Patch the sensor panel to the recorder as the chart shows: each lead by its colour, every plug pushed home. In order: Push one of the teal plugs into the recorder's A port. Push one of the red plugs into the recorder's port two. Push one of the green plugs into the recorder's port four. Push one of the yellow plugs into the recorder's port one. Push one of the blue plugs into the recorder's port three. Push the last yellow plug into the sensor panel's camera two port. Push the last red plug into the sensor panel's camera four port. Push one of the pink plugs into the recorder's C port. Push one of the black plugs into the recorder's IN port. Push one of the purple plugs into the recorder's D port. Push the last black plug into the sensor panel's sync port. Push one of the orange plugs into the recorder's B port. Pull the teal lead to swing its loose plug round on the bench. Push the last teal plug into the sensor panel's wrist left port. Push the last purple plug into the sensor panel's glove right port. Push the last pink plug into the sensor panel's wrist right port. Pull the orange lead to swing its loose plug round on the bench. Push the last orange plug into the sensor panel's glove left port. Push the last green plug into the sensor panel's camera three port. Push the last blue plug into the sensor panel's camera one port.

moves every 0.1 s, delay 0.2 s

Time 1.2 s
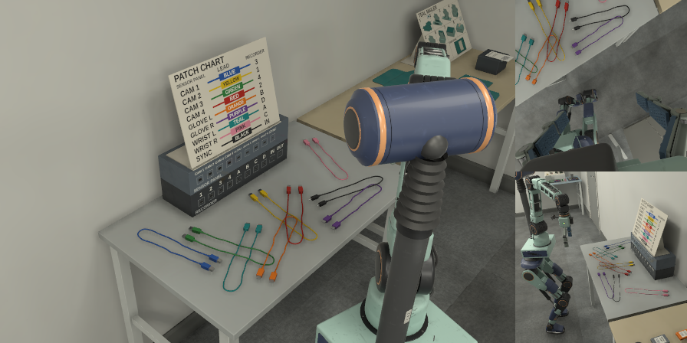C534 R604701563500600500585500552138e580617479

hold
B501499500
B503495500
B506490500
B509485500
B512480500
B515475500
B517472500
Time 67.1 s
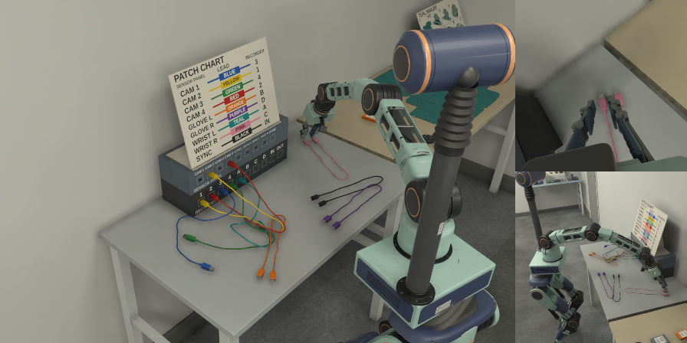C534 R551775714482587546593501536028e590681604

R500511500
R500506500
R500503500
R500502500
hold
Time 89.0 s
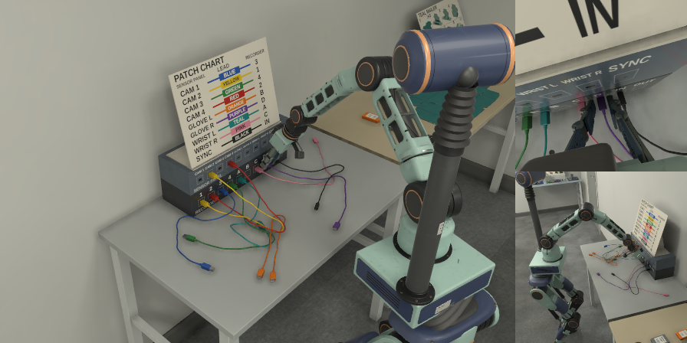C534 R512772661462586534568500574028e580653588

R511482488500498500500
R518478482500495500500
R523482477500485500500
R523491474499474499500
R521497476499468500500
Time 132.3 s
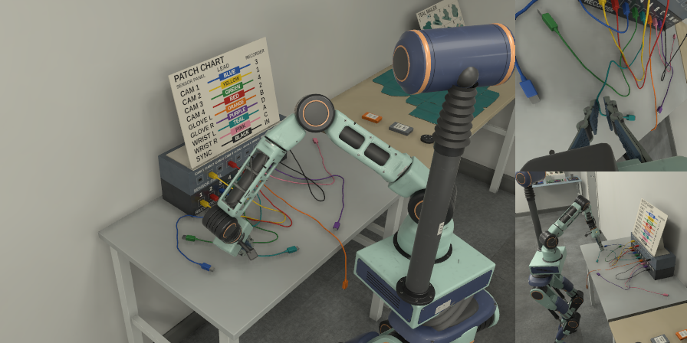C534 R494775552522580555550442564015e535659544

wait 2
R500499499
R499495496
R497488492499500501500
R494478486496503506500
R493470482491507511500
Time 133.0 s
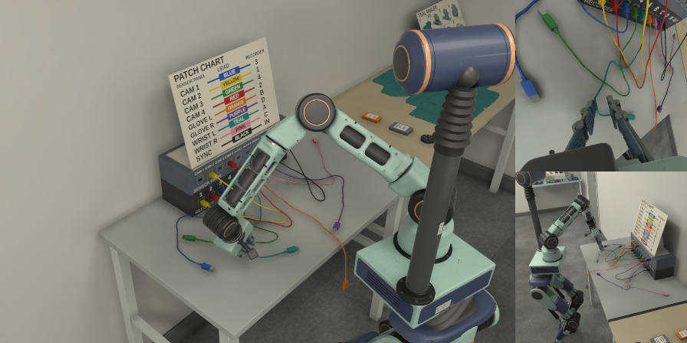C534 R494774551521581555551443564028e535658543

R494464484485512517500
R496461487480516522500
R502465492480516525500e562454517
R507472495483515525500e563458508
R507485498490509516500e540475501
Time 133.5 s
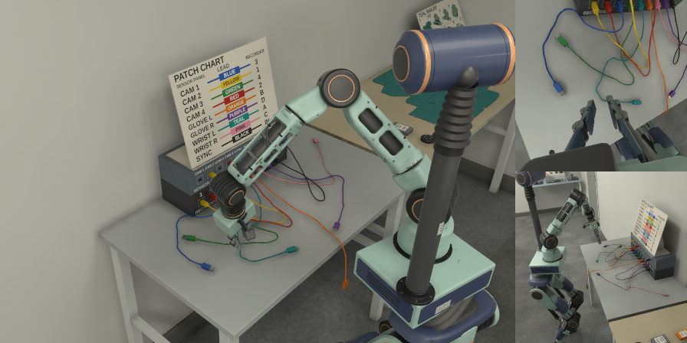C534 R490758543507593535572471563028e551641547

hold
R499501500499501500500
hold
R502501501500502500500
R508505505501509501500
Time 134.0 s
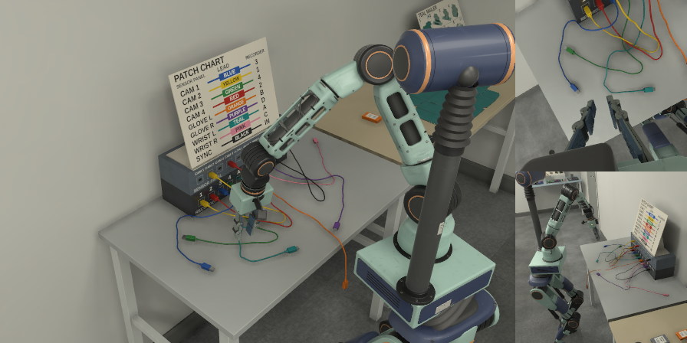C534 R492750542487597520584500554028e569629549

R516510510503518502500
R521512512504525502500
R521512512505530501500
R519512511505532501500
R518512510506532500500
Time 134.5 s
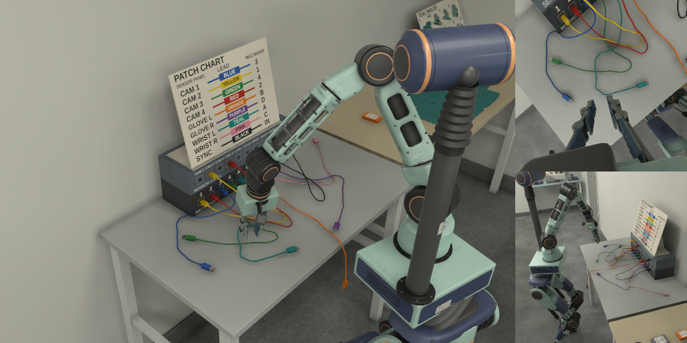C534 R499754545491596526595500532028e568628545

R518510510506532499500e484510498
R516510510505532499500e484511501
R517511510505532499500e483511502
R517510509505532498500
R518511509504532497500
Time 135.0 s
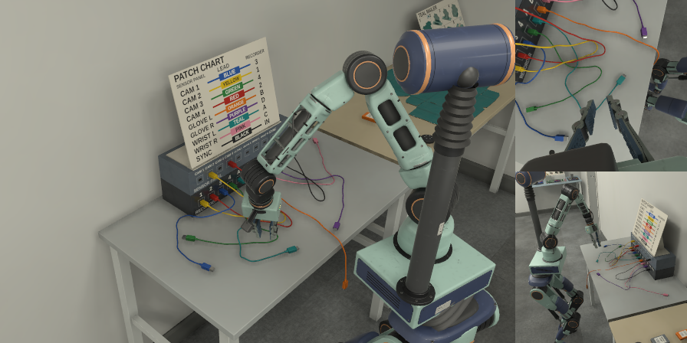C534 R508760551510593536596500473028e561632542

R518512509504531497500
R520513510504531496500
R521514511503530496500
R521515511502524497500e491510503
R519514510502516498500e493506497
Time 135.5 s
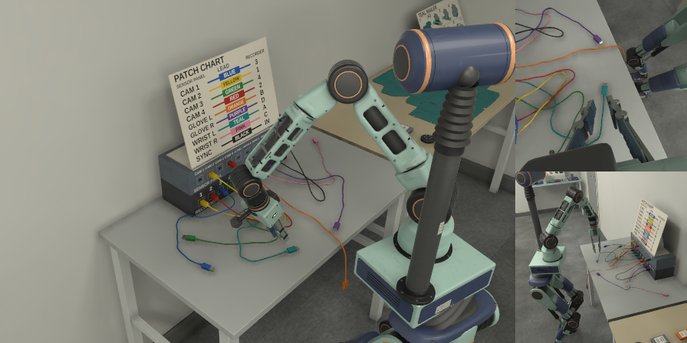C534 R518766556536589529564500423028e552639545

R511508505501507499500e496503497
R504502502500502499500
hold
hold
R498507500e495503495
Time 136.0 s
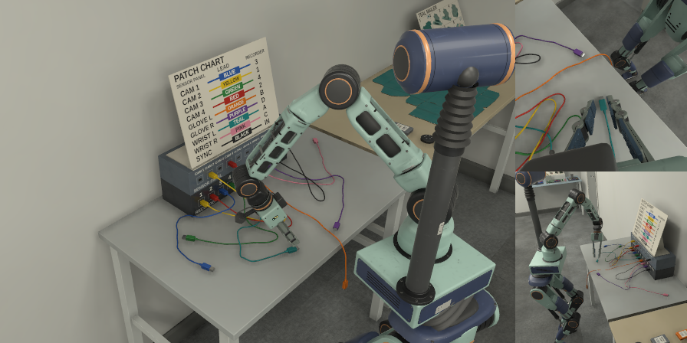C534 R526771560546586521542500409028e549642546

R497513500e490506490
R498517499e487508489
R499517500e488508489
R500515500500500501500e491507491
R499510500e494505493
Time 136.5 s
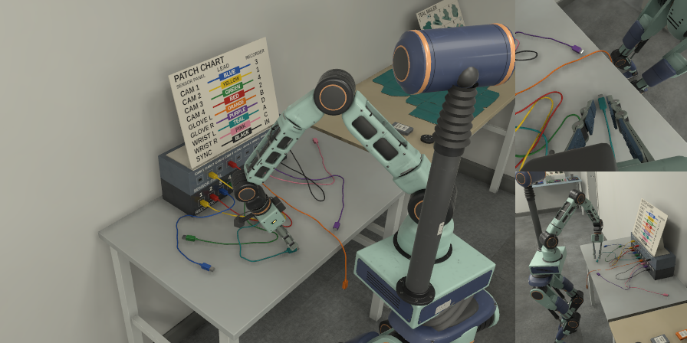C534 R525776560546586521542499409028e545645543

R500506499e495503494
R500503500e497501494
R500502500
hold
hold
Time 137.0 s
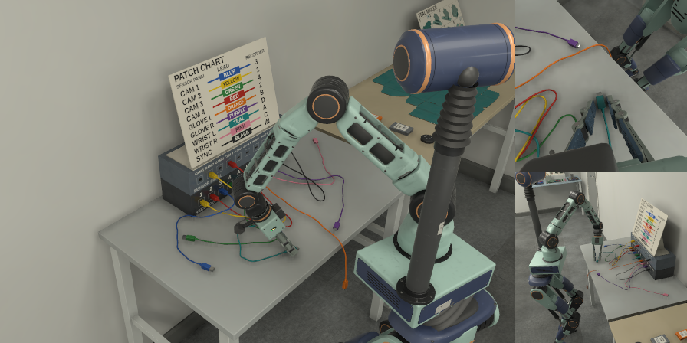C534 R525781560546587521542500409028e542647539

R500501500500500500493
R500500500500500500490e499500495
R500500500500500500490e499500494
R499500500500500500481
R500500500
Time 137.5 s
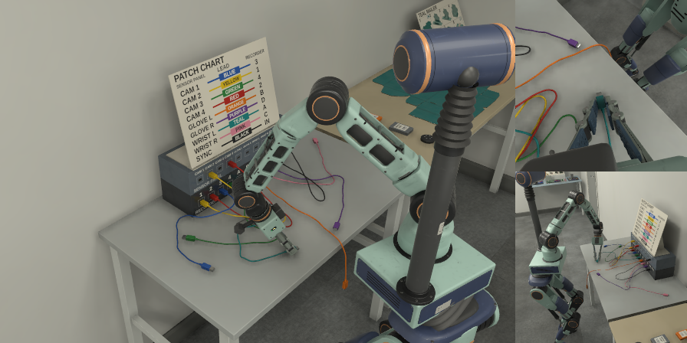C534 R525781560546587521542500409019e542647538

hold
hold
R499498500
R497487500500499500500
R495474500500497500500
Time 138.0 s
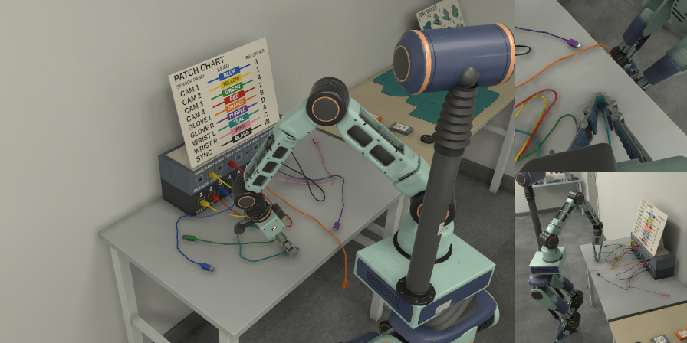C534 R525781560546586521542500409016e541647537

R492460505500491500500
R489450513500484500500
R488446521501478499500
R487446527501473499500
R487451534501469499500
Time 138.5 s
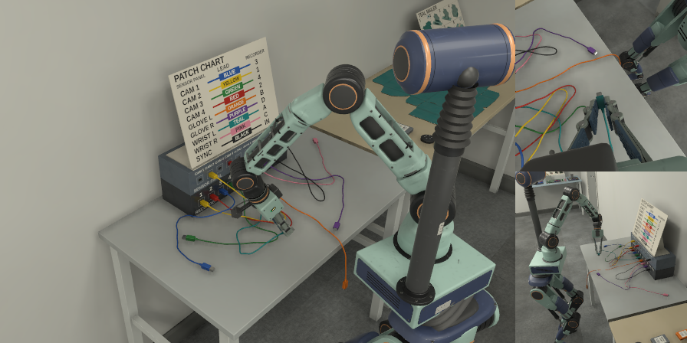C534 R521762563541587528557500418016e550638534

R489457541501467499500
R491465547501466499500
R492472550501466500500
R494479552501466500500
R496486552501466500500
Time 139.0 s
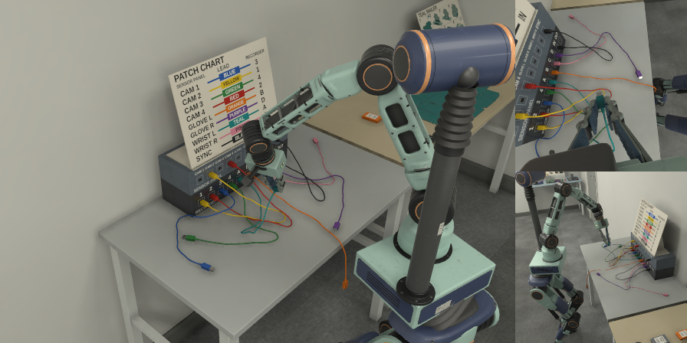C534 R515740582522586546591500458016e568626533

R499494555501466500500
R501501556501466501500
R502508555501467501500
R504515552500469501500
R504519552500471501500
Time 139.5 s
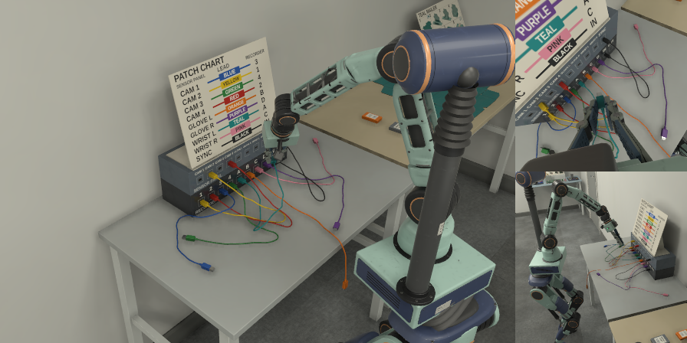C534 R514735614487586550597500526016e581622539

R503520551500474501500
R498520548501478501500e518523558
R488522546501481502500e514530558
R481520538500487502500
R481515527500494501500
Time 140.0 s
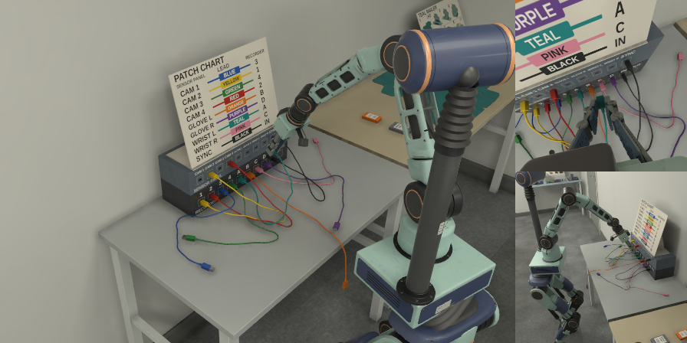C534 R515743638467586539576500565016e589629563

R485509514
R492504504
hold
hold
hold
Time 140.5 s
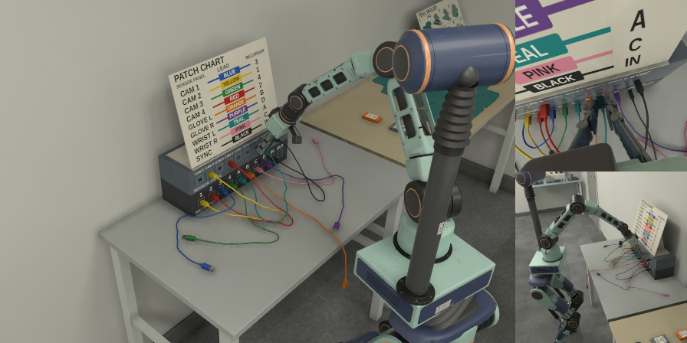C534 R507750650461585535567500574016e589640578

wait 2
R499500501
R497501502
R496501503
R496500504
R496499504
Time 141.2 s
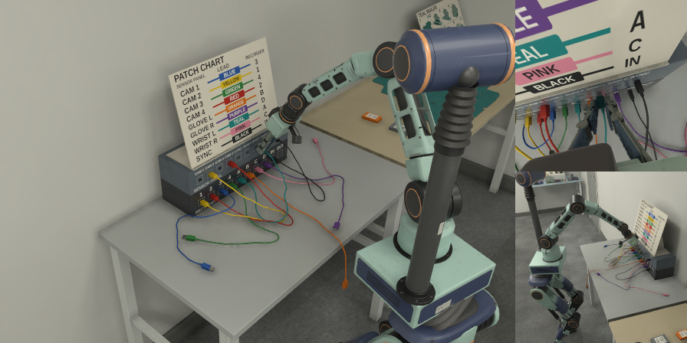C534 R507750651461585535567501574016e589640579

R496500504
R495500504
R494500505
R492500506
R492500507
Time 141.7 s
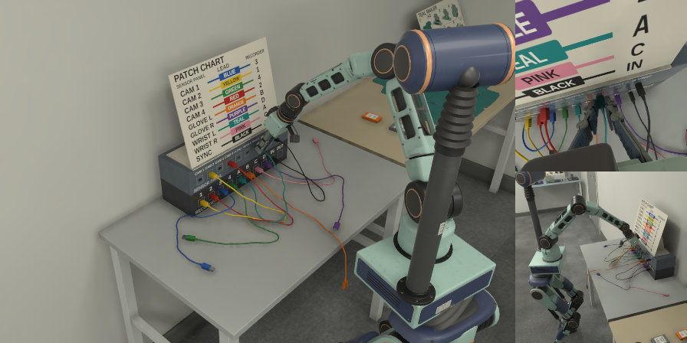C534 R506750652461586535567501574016e588641580

R492500507
R491500508
hold
hold
R496501503502500502514
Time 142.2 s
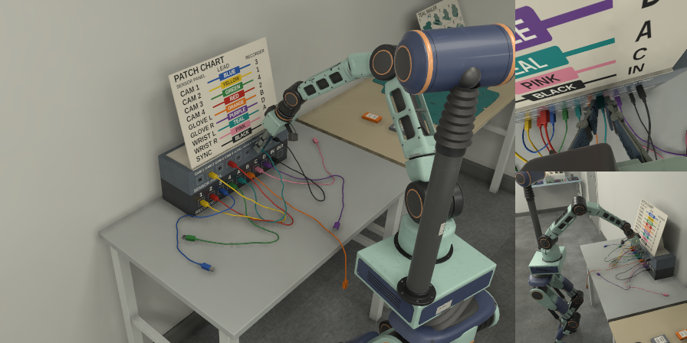C534 R505750653462586534567500574016e587643581

R499501500502500502512
R500501499
R503500498
R503495498
R506490495
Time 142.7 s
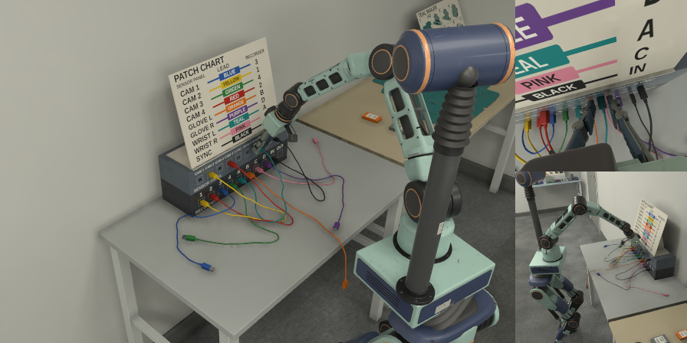C534 R504750653461585535567500574030e587642580

R513482488500498500500
R522477479500495500500
R533487468500485500500e544483488
R539500460499474500500e555491497
R539509460499468499500e561504508
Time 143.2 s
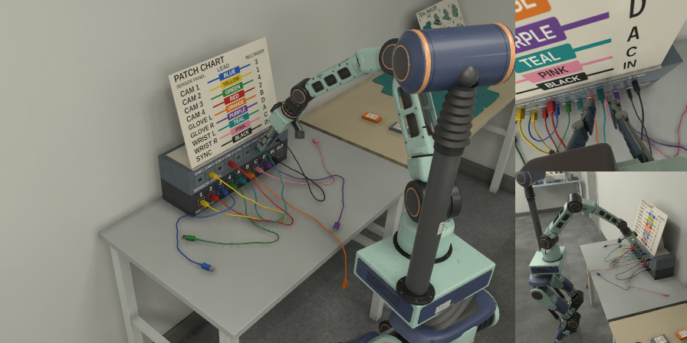C534 R510743647460585534565500576028e594635575

R535512463499466499500e563516516
R532514465498464500500e560526520
R530515468498464500500e552531520
R529517470499464500500e544534520
R528518471500464500500e535534519
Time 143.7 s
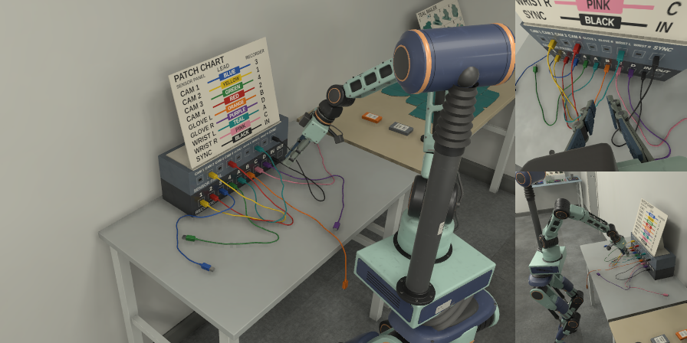C534 R530747627449586508515500599028e624638578

R529520471499465500500e527533517
R529521470499465499500e520531516
R530522470500465499500
R532523469500466499500
R534525466500467499500
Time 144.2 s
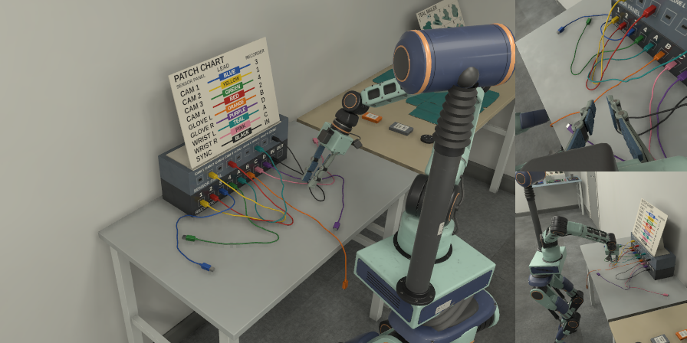C534 R545757610455586475451500587028e642655586

R534525466500471499500
R529521471500479499500
R522515479500488499500
R511508489
hold
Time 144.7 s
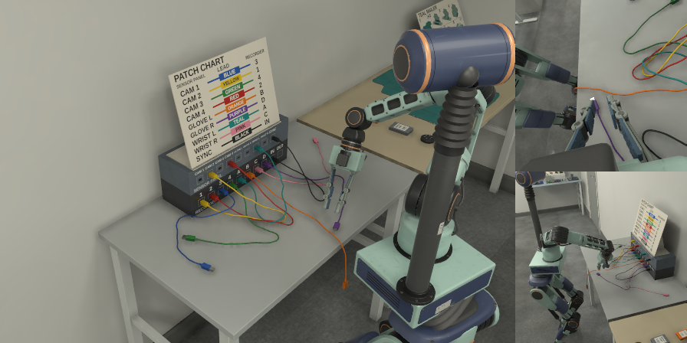C534 R561768595474586457414499552028e647664590

R500500500
hold
R500501500500499500500
R500506501500495500500
R500512501500492500500
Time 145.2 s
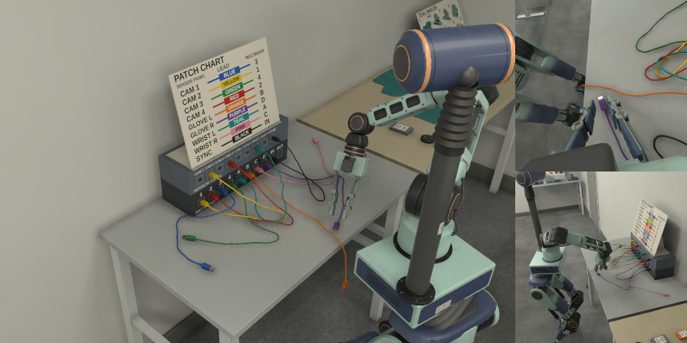C534 R565771591477587456411500546028e648664589

R500516501500494500500
R501517500
R500514500
R500511500
R500507500
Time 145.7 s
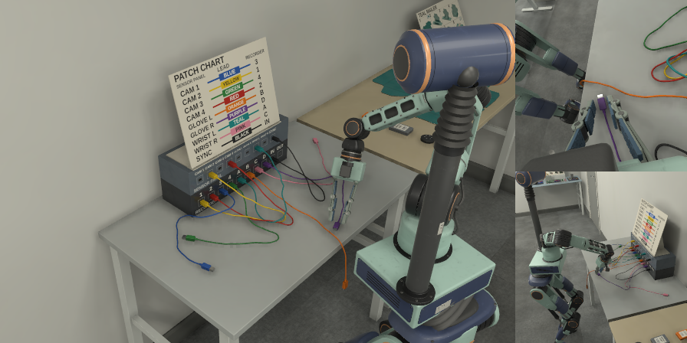C534 R565776591481587454407500538028e646669593

R500503500
R500501500
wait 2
R500500500500500500492
R500500500500500500490
R500500500500500500490
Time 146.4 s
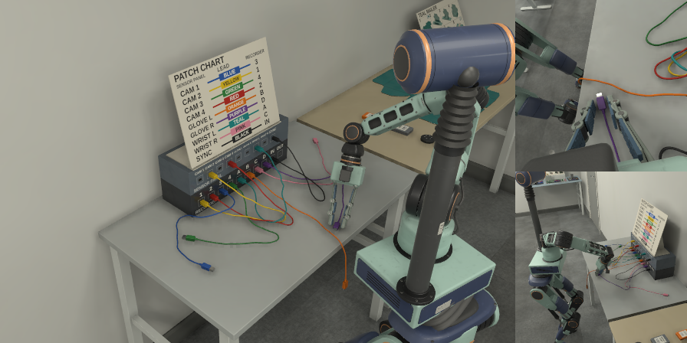C534 R565780591481587454408500538028e645670594

R500499499500500500480
hold
R500500500
hold
R500498501
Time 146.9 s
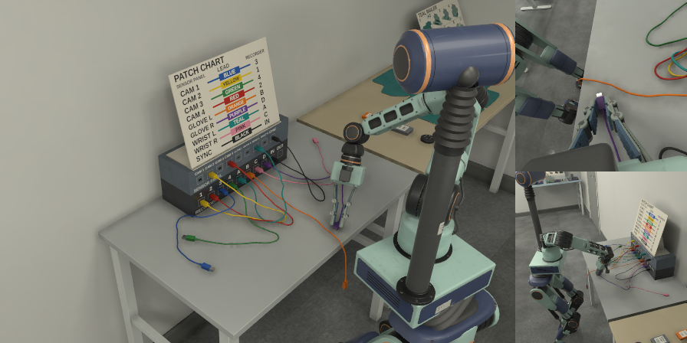C534 R565780591481587454407500538016e645670594

R501487503
R499475506500503500500
R488465513499513500500e504484489
R476460521499523500500e502481488
R468464524499529500500
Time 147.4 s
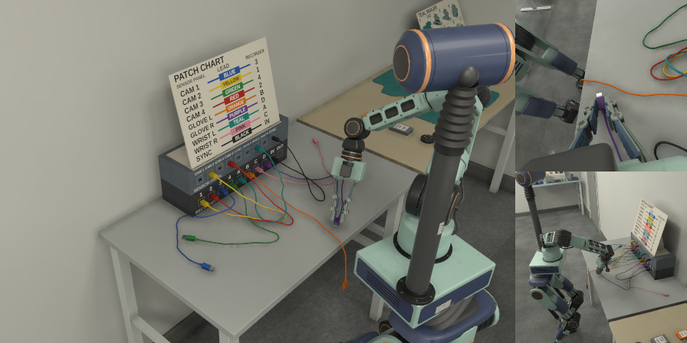C534 R565775592480587454408500540016e646667592

R464471525499532501500
R463477525500534501500
R465481525500534501500
R466483524500534501500
R467485523500534501500
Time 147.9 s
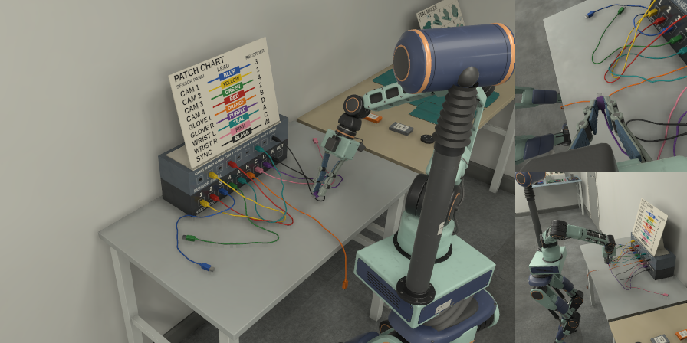C534 R551758603462586467436501577016e643655586

R467486524501534501500
R466486524501535501500
R466486524500534500500
R465487526500534500500
R464490527501532500500e441479480
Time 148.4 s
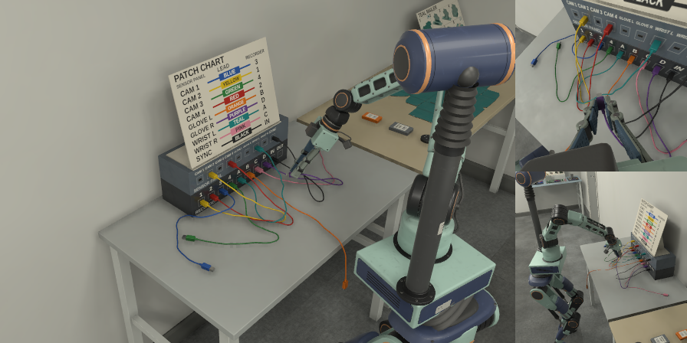C534 R531749618449586499500501600016e628640579

R464494527502530500500e441488483
R464500528502527500500e441497488
R463507529501523501500e439505493
R467511528501518501500e445511497
R475511522e464514504
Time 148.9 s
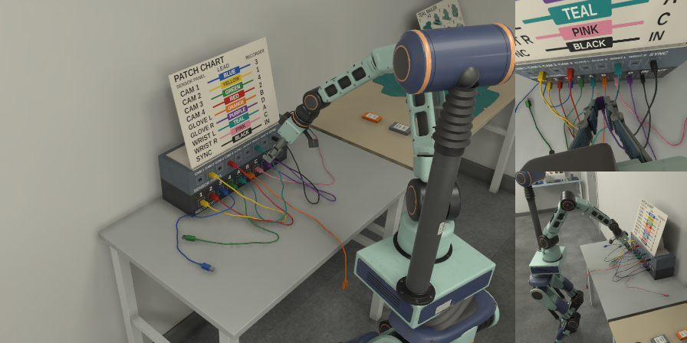C534 R512745632456586527555501584016e598632571

R485508515e481512507
R494505507501500499500e493506504
hold
R501500500
hold
